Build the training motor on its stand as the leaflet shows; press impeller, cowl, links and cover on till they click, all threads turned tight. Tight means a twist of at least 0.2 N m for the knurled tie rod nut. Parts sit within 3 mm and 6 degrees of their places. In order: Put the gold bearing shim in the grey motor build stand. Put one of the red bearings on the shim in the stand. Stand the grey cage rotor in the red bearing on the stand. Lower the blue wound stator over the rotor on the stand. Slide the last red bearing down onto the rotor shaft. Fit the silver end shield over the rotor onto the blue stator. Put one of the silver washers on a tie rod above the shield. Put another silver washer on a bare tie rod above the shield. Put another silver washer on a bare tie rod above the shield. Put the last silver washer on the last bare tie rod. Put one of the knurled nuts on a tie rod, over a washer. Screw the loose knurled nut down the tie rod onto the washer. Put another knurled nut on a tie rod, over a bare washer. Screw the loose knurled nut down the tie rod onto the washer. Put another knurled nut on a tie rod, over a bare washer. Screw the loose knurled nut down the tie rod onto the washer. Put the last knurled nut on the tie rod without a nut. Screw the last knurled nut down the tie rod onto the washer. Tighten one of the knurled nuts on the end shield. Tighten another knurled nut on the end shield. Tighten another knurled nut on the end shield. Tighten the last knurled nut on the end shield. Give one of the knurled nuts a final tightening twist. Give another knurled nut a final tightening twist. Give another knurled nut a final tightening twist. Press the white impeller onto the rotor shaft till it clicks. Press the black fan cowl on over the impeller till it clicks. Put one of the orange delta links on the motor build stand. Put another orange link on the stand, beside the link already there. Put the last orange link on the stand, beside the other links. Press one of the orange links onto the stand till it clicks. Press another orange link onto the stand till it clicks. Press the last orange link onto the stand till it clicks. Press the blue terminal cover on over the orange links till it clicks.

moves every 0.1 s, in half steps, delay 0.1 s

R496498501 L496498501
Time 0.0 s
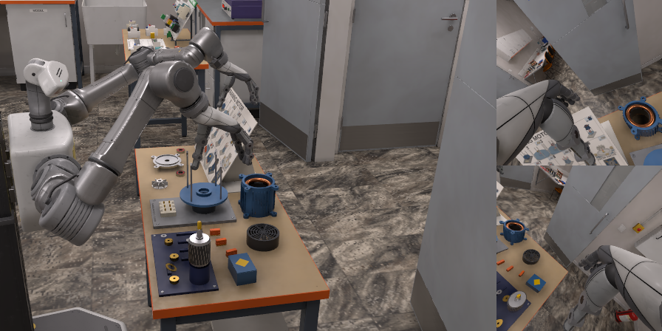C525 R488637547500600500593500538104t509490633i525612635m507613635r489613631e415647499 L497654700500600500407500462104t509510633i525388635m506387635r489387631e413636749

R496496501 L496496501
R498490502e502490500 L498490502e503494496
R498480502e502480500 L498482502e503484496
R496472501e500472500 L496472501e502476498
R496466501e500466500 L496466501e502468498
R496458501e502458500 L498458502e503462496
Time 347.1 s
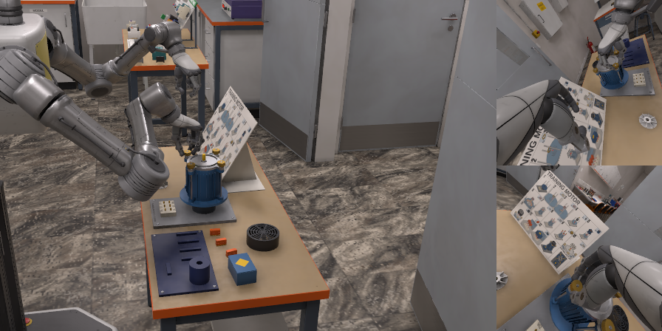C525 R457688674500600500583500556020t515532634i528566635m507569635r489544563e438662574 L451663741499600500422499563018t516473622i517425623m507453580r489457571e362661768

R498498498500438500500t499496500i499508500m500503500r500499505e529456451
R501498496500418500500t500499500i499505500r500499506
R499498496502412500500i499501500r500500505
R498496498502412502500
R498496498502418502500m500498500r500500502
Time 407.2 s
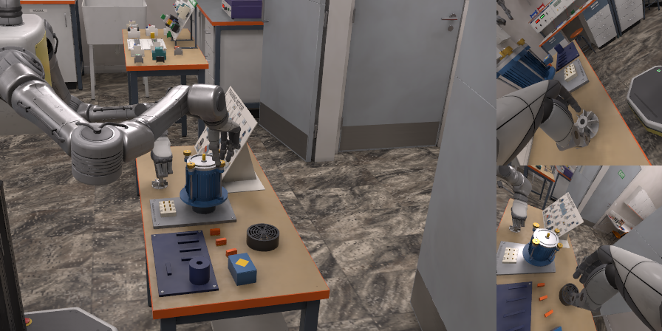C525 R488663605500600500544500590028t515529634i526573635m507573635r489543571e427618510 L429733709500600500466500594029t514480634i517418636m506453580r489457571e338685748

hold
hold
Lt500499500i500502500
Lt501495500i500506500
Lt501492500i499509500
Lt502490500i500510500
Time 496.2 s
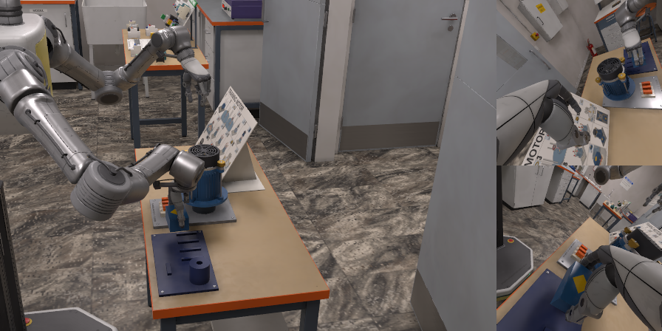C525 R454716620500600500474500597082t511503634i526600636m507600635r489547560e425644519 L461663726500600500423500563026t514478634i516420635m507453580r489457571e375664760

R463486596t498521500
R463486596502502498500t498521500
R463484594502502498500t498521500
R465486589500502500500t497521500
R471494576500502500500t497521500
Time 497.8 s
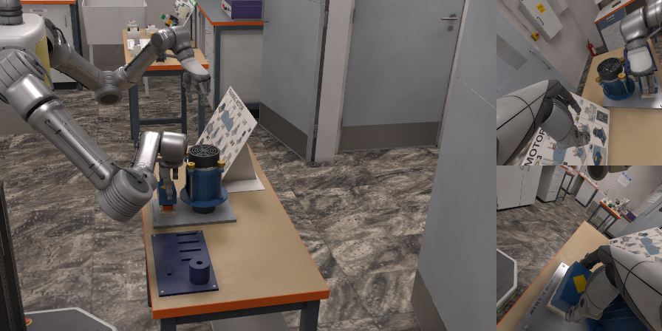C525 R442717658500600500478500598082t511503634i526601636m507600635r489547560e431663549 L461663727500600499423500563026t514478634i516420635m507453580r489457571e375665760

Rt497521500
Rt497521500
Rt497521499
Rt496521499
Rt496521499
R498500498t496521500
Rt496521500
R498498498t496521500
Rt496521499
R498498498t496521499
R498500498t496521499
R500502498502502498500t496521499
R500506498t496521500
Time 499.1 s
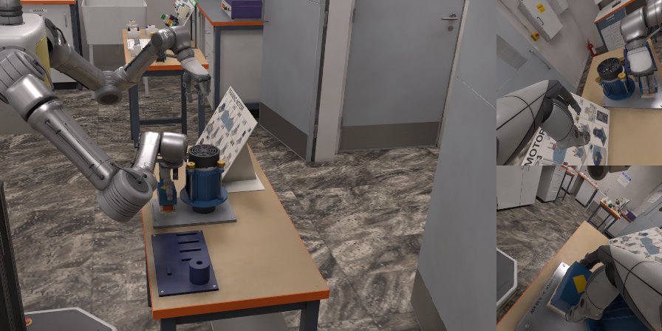C525 R442717658500600500478500598082t511503634i526601636m507600635r489547560e431663549 L461663727500600499423500563026t514478634i516420635m507453580r489457571e375665760

R498508498502502498500t496521500
R498510500t496521500
R498510500t496521499
R498510500500500498500t496521499
R498508498t496521499
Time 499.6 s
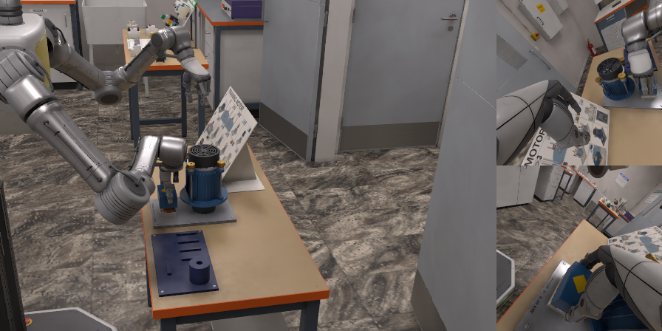C525 R442720658501600501480499598082t511503634i526600636m507600635r489547560e429664549 L460663727500600499423500563026t514478634i516420635m507453580r489457571e375665760

R498508498t496521499
R498510500t495521499
R498510500t495521499
R498510498t495521500
R498510498t495521500
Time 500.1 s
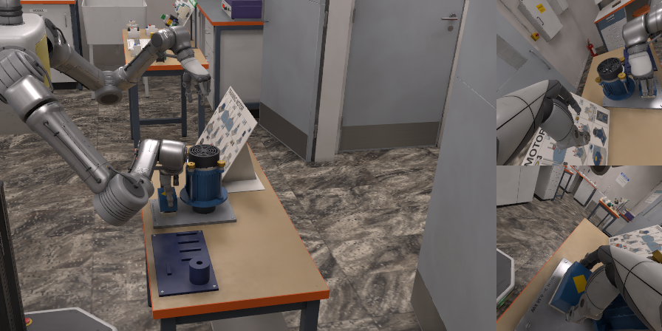C525 R442723658501600501480499598082t511503634i526600636m507600635r489547560e428665549 L461663727500600499423500563026t514478634i516420635m507453580r489457571e375665760

R498510500t495521499
R498508500t495521499
R498508498t495521499
R498510498t495521499
R498510498t495521499
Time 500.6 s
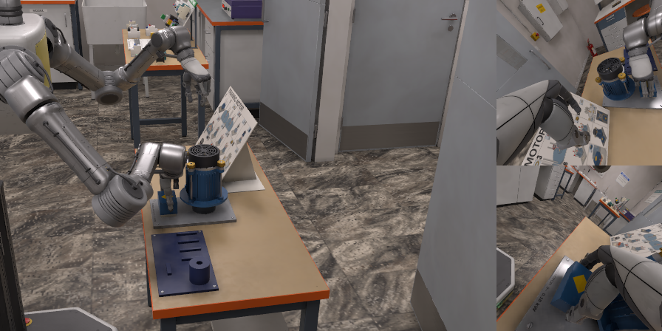C525 R442726658501600501480499598082t511503634i526600636m507600635r489547560e428667549 L460663727500600499423500563026t514478634i516420635m507453580r489457571e375664760

R498510498t495521499i500494501
R498508500t495521499
R498508500t495520499
Rt495521499
R498498498t495521499
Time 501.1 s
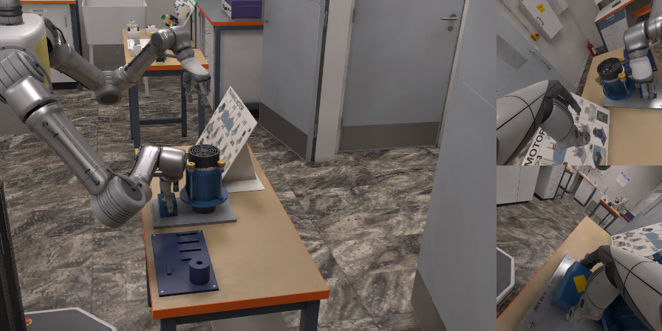C525 R442728658501600502480499598082t511502634i526600636m508600635r489547560e427668550 L460663727500600499423500563026t514478634i516420635m507453580r489457571e375664760

Rt495521499
Rt495521499
Rt495521499
Rt495521499
Rt495521499
Rt495523499i500493501m500486499
Rt497538496i499485500m499479497
Rt497543494i499482500m499477496
R498502498t498545493i499481500m499474496
R498506498t498546493i499481500
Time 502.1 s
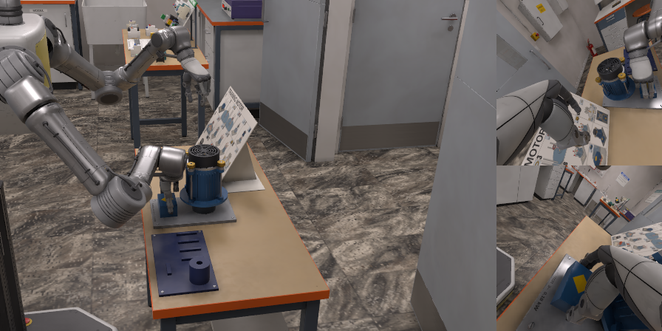C525 R442728658501600501480499598080t511503634i527599636m508600635r489547560e427667550 L460663727500600499423500563026t514478634i516420635m507453580r489457571e375665760

R498510498t498546492
R498512498t498546492
R498516498t498546492
R498520498t498546493
R498522498t503546493i497480500m498478497
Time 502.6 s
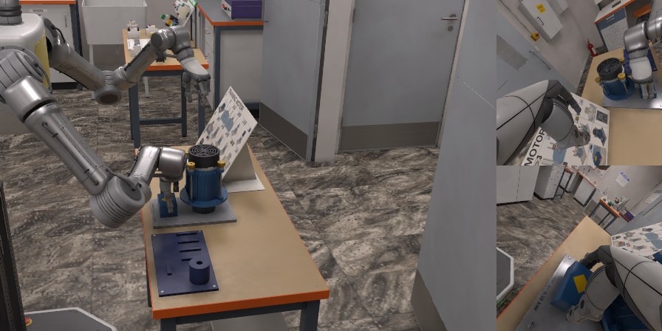C525 R442729658502600502480499598080t511503634i527599636m508599635r489547560e427668550 L460663726500600499423500563026t514478634i516420635m507453580r489457571e375664759

R499524496t503546493
R500500498t503547493
Rt503546493
Rt503546493i498479500m499477497
Rt503546493
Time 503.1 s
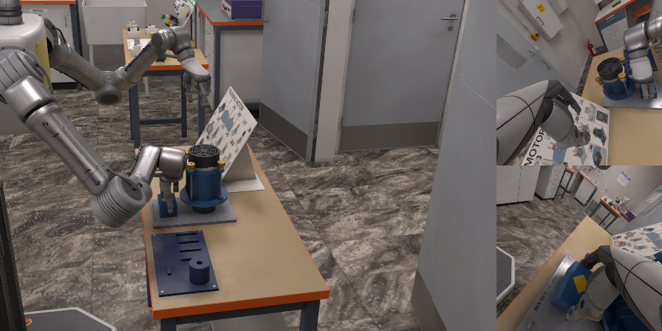C525 R442729658501600501479499598080t511503634i526599636m508600635r489547560e427668550 L461663727500600499423500563026t514478634i516420635m507453580r489457571e375665759

Rt503546493
Rt503546493
R498498500t503546493
Rt503546493
Rt503546493
Rt503546493
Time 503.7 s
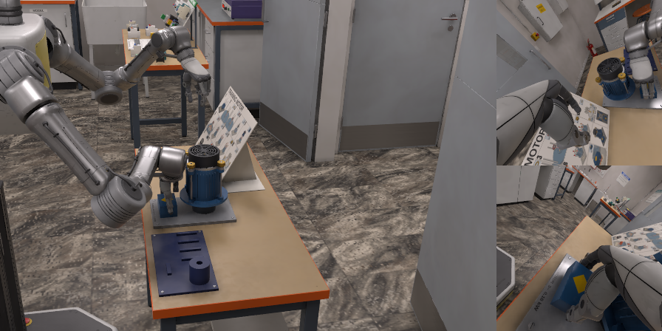C525 R442729658501600501479499598080t511503634i526599636m508599635r489547560e427668550 L461663727500600499423500563026t514478634i516420635m507453580r489457571e375665760

Rt503546493
Rt503546493
Rt503546493
Rt503546493
Rt502536496i499485500m499483498
Rt500512500i500495500m500494500
Rt500499500i500501500m500500501
Rm500501500
Ri500501500
Rt500501500m500501499
R498498498t500498500i500503500m500503500
Rt499493500i500507500m500506500r500499503
Rt498490499i499506500m499508500r500499506
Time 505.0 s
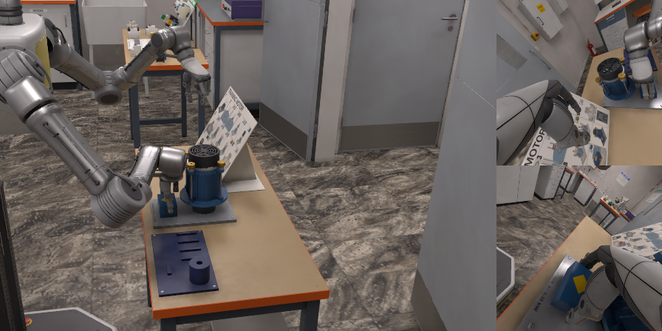C525 R442729658501600501480499598087t510500633i526602636m508602635r489547560e427668550 L461663727500600499423500563026t514478634i516420635m507453580r489457571e375664760

Rt499494500i499507499m499505500r500499506
Rt500499500i500504499r500499506
Ri500501500r500498505
R497496497
R493480496i500498500
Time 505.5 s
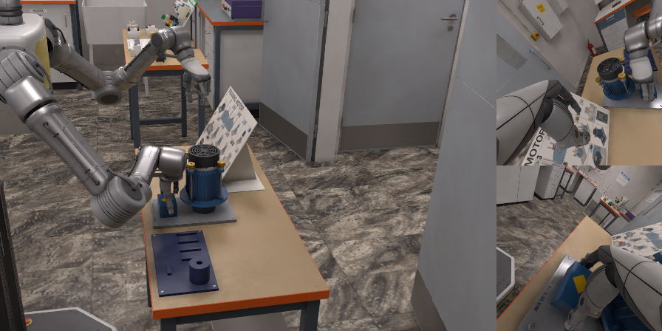C525 R442729658501600501480499598102t509492633i526611635m507610635r489544569e427668550 L460663727500600499423500563026t514478634i516420635m507453580r489457571e375664760

R487462493r500500501
R485448486
R487440477
R496440460
R508446444
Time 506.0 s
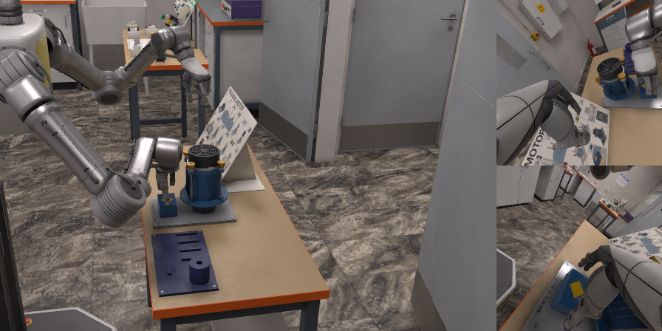C525 R440718656502600502480499598101t509492633i526609635m507610635r489543571e428664545 L460663727500600499423500563026t514478634i516420635m507453580r489457571e375665760

R515448432
R516446424
R519444420
R519444420
R518446426
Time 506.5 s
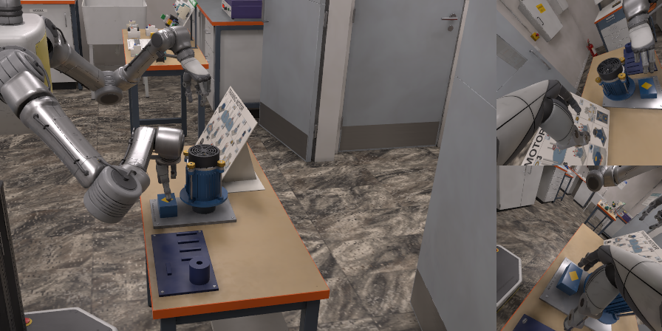C525 R444704638502600502480499598101t509492633i526609635m507610635r489543571e428650528 L461663726500600499423500563026t514478634i516420635m507453580r489457571e375665760

R517450432
R514460446
R508472463
R504484480
hold
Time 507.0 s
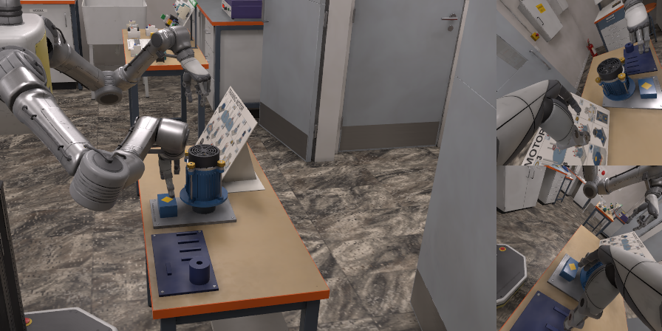C525 R448692622502600502480499598101t509492633i526609635m507610635r489543571e425635514 L460663726500600499423500563026t514478634i516420635m507453580r489457571e375665760

R498500500
hold
hold
hold
hold
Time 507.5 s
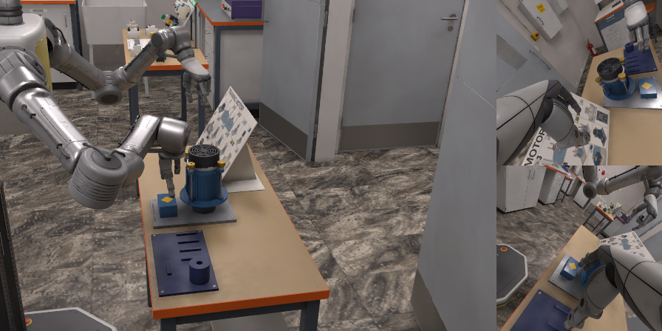C525 R448692621501600501480499598101t509492633i526609635m507610635r489543571e425634514 L461663726500600499423500563026t514478634i516420635m507453580r489457571e375664760

hold
hold
hold
hold
hold
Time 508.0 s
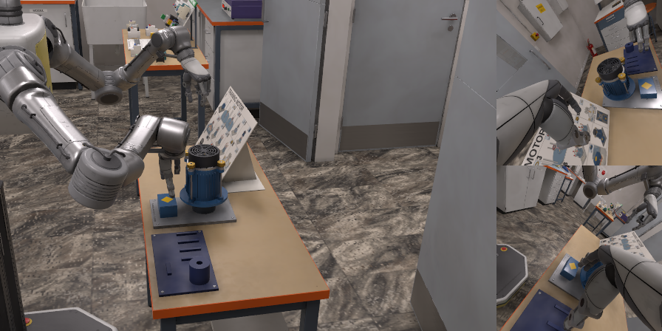C525 R448692621501600501480499598101t509492633i526609635m507610635r489543571e425634514 L461663726500600499423500563026t514478634i516420635m507453580r489457571e375664760

done
